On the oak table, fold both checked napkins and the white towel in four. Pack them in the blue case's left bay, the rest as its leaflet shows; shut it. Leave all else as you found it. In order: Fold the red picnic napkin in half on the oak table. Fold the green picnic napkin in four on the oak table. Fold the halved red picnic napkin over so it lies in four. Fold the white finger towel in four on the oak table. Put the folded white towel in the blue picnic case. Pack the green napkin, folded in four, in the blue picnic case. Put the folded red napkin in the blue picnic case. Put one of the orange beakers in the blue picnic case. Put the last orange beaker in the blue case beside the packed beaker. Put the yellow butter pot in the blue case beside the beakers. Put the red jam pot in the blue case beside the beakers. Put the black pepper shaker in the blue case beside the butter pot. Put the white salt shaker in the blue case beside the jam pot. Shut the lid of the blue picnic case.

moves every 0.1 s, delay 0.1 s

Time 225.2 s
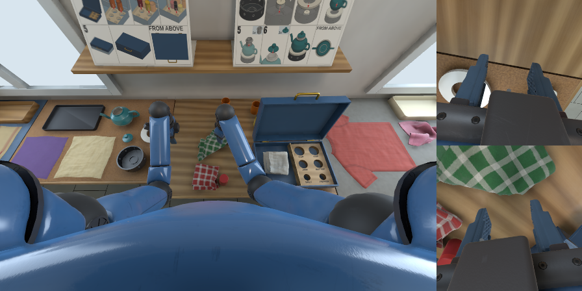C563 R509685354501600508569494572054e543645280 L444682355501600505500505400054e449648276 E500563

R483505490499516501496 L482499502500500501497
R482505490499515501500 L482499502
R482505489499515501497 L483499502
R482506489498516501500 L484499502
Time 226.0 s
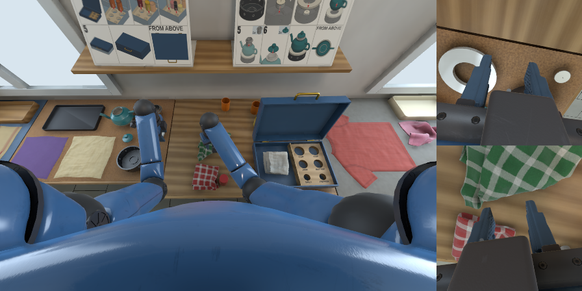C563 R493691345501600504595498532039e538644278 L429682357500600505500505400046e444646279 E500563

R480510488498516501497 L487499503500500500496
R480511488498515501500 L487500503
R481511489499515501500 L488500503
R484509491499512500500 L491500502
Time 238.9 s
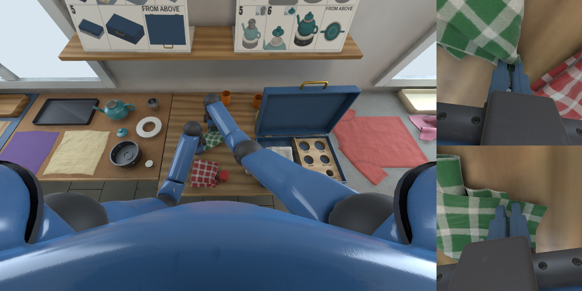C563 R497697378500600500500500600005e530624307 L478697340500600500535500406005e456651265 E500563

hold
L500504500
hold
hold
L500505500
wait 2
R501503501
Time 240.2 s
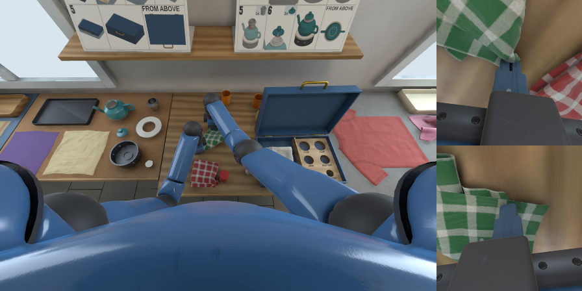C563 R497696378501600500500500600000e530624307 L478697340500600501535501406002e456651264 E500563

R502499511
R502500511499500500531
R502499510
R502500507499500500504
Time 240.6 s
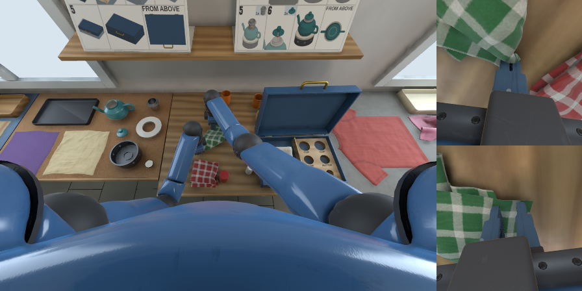C563 R498695383500600499500501600031e529618313 L478697340500600501535500406002e456651264 E500563

R502503504
R501505502
R500506501
R500505501
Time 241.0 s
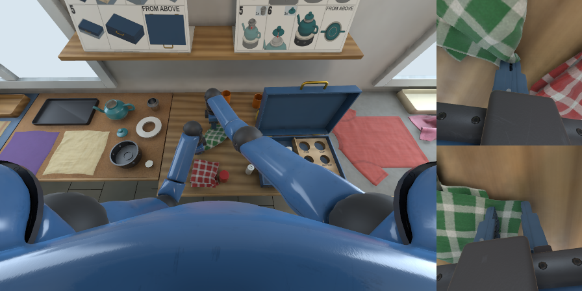C563 R498697383500600498500502600031e529615315 L478697340500600501535501406002e456651264 E500563

R500504501
R500503500
hold
hold
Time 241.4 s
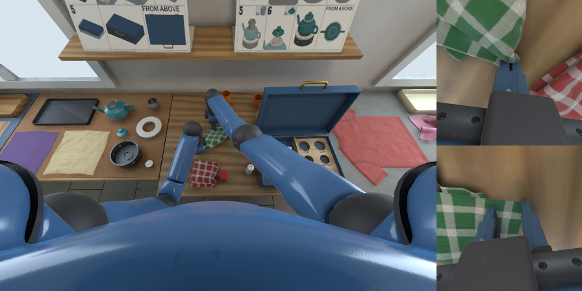C563 R498697384500600498500502600032e529614316 L478697340500600501535501406002e456651264 E500563

R500504500
R500505500
R500506500
R501507500
hold
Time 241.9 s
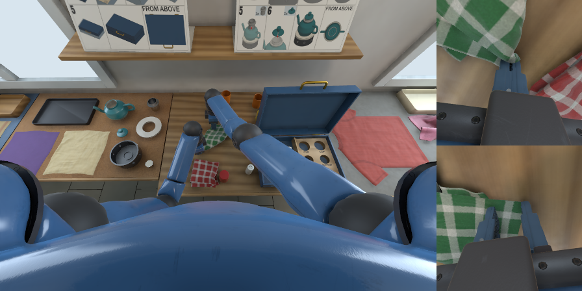C563 R498697384500600498500502600032e529613317 L478697341500600501535501406002e456651265 E500563

hold
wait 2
R500506499
hold
hold
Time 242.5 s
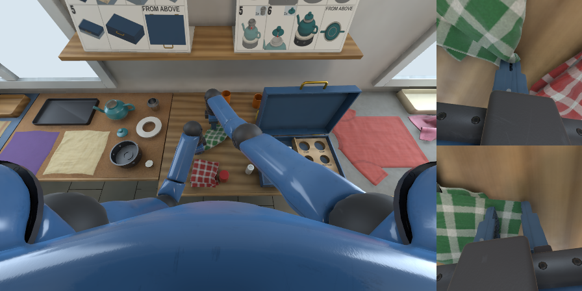C563 R498697384500600498500502600032e529614316 L478697341500600501535501406002e456651265 E500563

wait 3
R501506500500500500496
R501505500
hold
hold
R500505499500500500495
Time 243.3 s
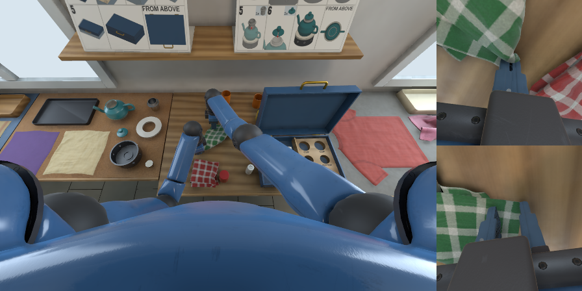C563 R498697384500600498500502600028e529614316 L478697340500600501535501406002e456651265 E500563

hold
R501506500
hold
R501506499500500499496
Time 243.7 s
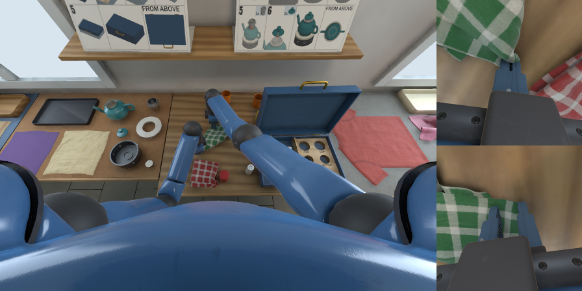C563 R498697384500600498500502600023e529614316 L478697340500600501535501406002e456651265 E500563

hold
R501505500
hold
R501506500500500500495
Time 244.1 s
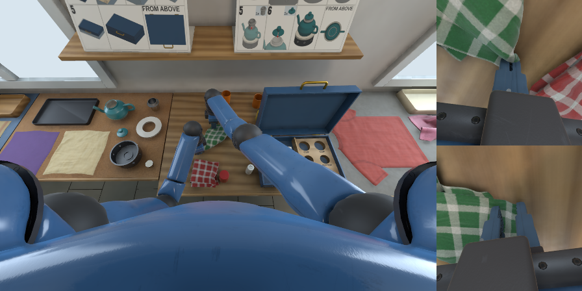C563 R498697384500600498500502600016e529614316 L478697340500600501535501406002e456651265 E500563

hold
hold
hold
R501505500500500500492
R501505500500500500492
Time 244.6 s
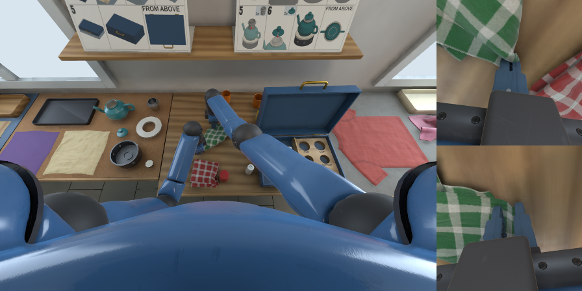C563 R498697384500600498500502600009e529614316 L478697341500600501535501406002e456651265 E500563

R501506501501500499495
hold
R501505500
hold
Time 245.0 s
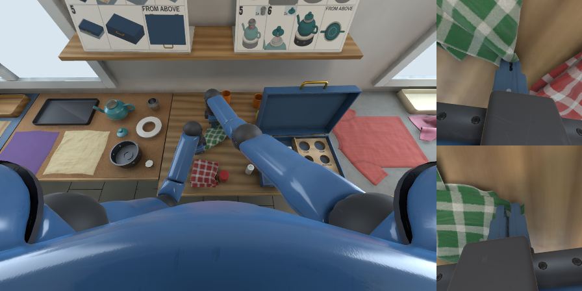C563 R498697384501600498500502600003e529614316 L478697341500600501535501406002e456651265 E500563

R501505501500501500500
R501506501
R501506501500500500500
hold
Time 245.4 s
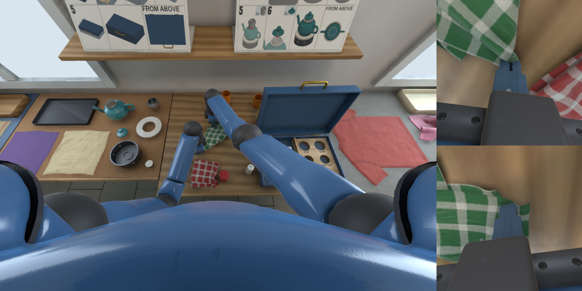C563 R498697384500600498500502600000e529614316 L478697341500600501535501406002e456651265 E500563

hold
R501505501
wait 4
R501506501
hold
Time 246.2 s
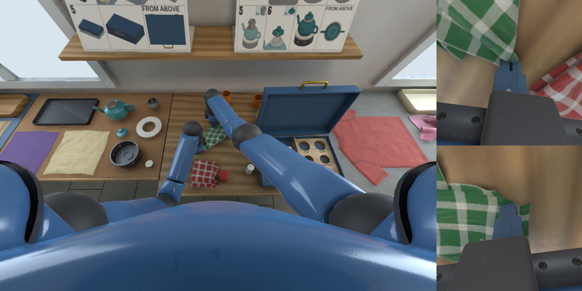C563 R498697384500600498500502600000e529614316 L478697341500600501535501406002e456651265 E500563

hold
R501505501
hold
hold
hold
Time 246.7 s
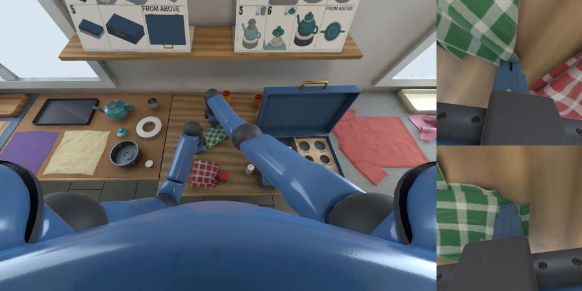C563 R498697384500600498500502600000e529614316 L478697341500600501535501406002e456651265 E500563

hold
hold
R501506501
hold
hold
R501505501
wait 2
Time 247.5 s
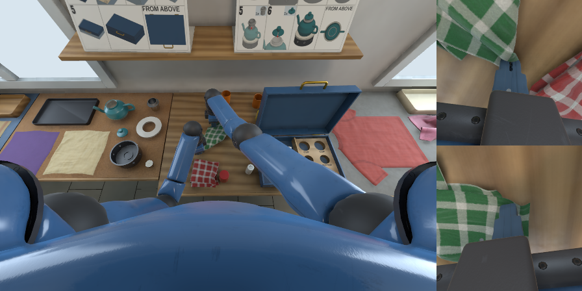C563 R498697384500600498500502600000e529614316 L478697341500600501535501406002e456651265 E500563

hold
hold
R501506501
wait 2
R501505501
hold
